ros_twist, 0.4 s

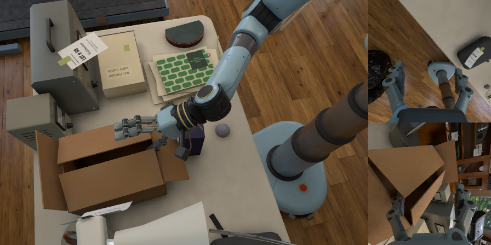R 492 -499 238, 66 -57 -48, 20 -48 85, 104. L 614 241 318, 0 0 -100, 0 -100 0, 104. Camera 630 -284 891, -36 -19 -91, -53 85 3

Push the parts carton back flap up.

right_twist: {linear: {x: 0.041, y: 0.034, z: 0.038}, angular: {x: 0.16, y: -0.12, z: -0.11}}
right_gripper: {position: 0.104}
left_twist: {linear: {x: 0.000, y: 0.000, z: 0.000}, angular: {x: 0.00, y: 0.00, z: 0.00}}
left_gripper: {position: 0.104}
